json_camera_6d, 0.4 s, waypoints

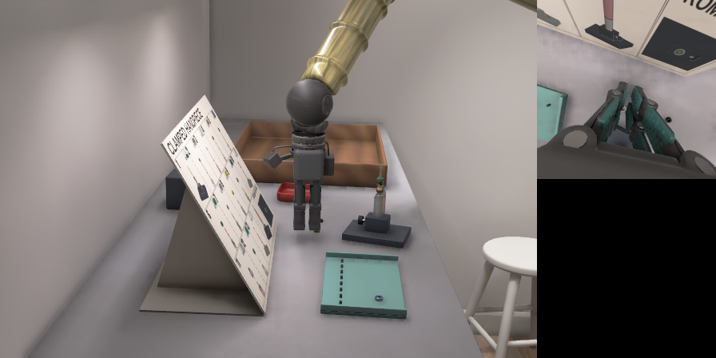R 75 79 1375, 0 96 29, 3 -29 96, 10. Camera 497, 2 -96 -28
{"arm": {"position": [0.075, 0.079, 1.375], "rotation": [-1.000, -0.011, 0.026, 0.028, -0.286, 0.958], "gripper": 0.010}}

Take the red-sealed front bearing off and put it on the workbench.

{"arm": {"position": [0.075, 0.098, 1.382], "rotation": [-0.999, -0.022, 0.037, 0.041, -0.280, 0.959], "gripper": 0.008}}
